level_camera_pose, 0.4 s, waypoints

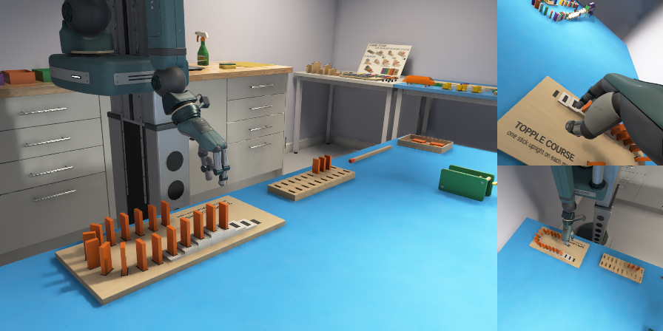R -69 325 894, 9 99 6, 67 -2 -75, 16, tips 15 25 124, 16 69 126, 6 44 74. Base. Camera 433, 1 31 95, 100 -2 0
R483581473509599506567498425016t500500500i500500500m500500500 B500500500

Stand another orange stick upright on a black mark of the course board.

R483581474508599506566499425015 B414500504
